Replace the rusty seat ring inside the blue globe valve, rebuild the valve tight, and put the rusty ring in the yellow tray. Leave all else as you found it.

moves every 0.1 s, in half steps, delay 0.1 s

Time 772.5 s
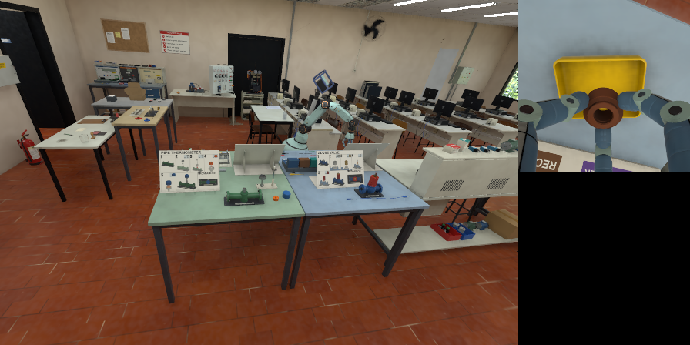C529 R749715806500600500600500498033t500475645i521512645m479512646e690621861

R493566498500496500500t498525488
R496558498t498525488
R497546500t498525488i476486486
R498532501t498525488
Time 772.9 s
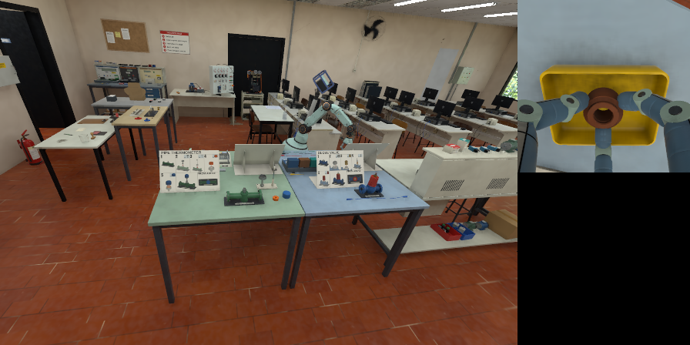C529 R748728805500600500600500500033t500475645i521512645m479512646e693624858

R500520500t498525488
R500508500t498525487m530479479
Rt498525487
Rt498525487
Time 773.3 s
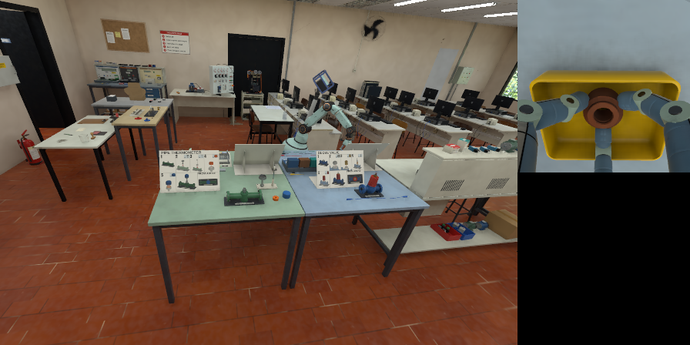C529 R748732805500600500600500500033t500475645i521512645m479512646e694625857

Rt498525488
R500502500t499521491i480489490m524483485
Rt499508497i492496497m510493496
Rt500499500i501500500m499500500
Rt500497500i502501500m498501500
Rt500497500i502501500m498501500
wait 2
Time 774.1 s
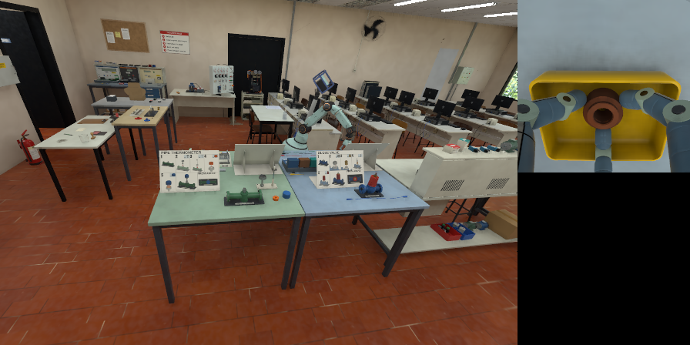C529 R748733805500600500600500500039t500471646i524513646m476513646e694625857

Rt500501500
Rt500500501i502501500m498501500
Ri502502500m498502500
Rt500498500i502502500
R500496500m499501500
R500480500t500499500
R500458500t500494500i505503500m495503500
R498438501t500483501i515508501m485509501
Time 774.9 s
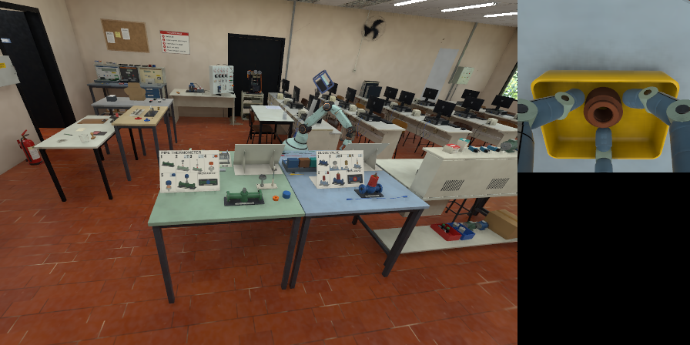C529 R748730805500600500600500500045t500469646i526516646m474515646e693624858

R496426505t500484500m486508500
R490420510i510506500m490506500
R485416513
R477416519t500499500
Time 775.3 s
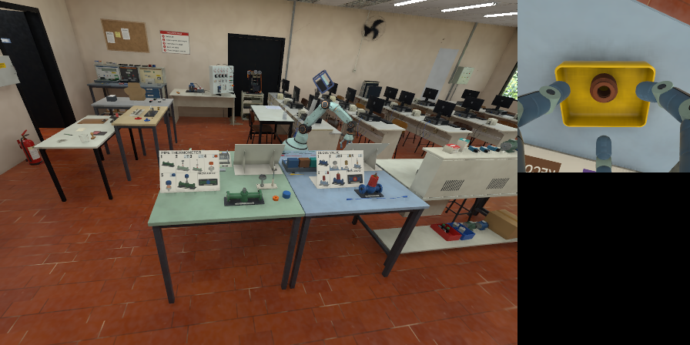C529 R746713807500600499600500500078t500453646i540523647m460523647e687619863

R475420523
R478436521
R483456515
R490476507
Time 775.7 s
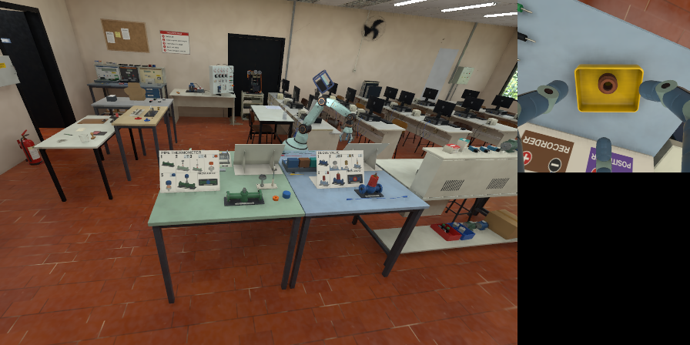C529 R742699811500600499600500500079t500452646i541524646m459524647e681615869

hold
hold
hold
R501500502
hold
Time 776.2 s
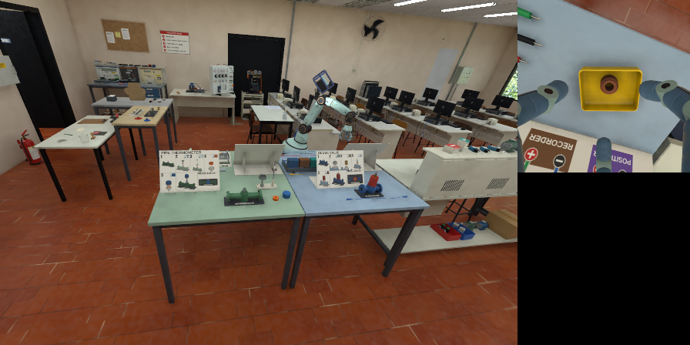C529 R741696812500600500600500500080t500452646i541524646m459524647e680614870

R500500500
hold
hold
hold
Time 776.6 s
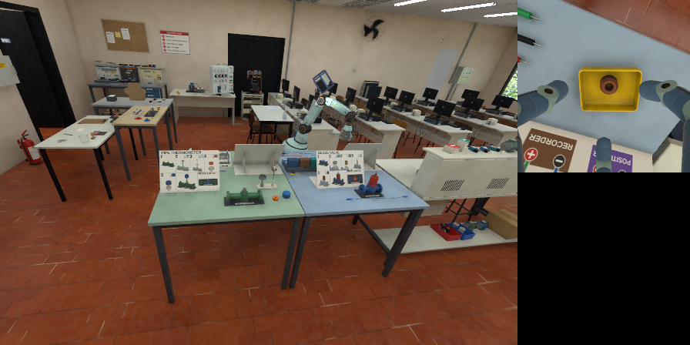C529 R741696812500600500600500500080t500452646i541524646m459524647e680614870

hold
hold
hold
hold
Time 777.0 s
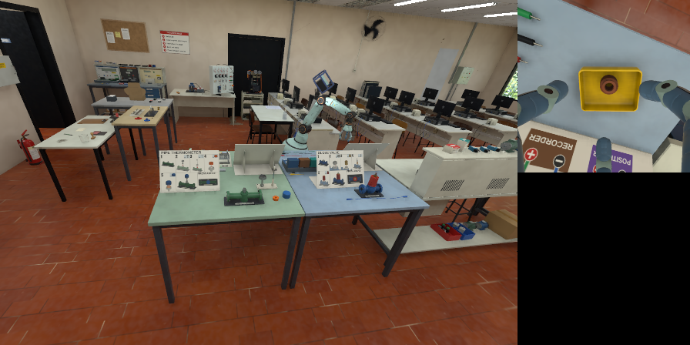C529 R741696812500600500600500500080t500452646i541524646m459524647e680614870

done
